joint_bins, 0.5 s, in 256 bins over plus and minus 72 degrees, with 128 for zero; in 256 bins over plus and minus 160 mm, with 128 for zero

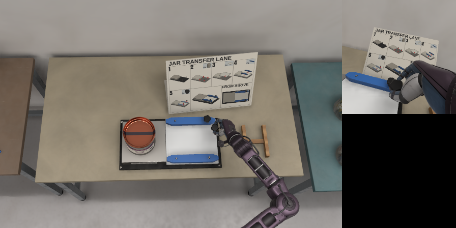R joints 57 78 -61 99 63 -35 64, 560 -357 145, 35 42 -84, 89 -41 17, 17, tips 14 20 104, 12 60 105, 5 38 53, -9 36 47, -18 35 43. Torso joints 672. Base. Camera 124 24 1608, 35 -13 -93, -29 -96 3

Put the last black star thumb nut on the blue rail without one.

126 139 127 142 151 129 110 5 128 128 128 128 128 128 128 128 128 128 128 128 128 128 128 128 128 128 128
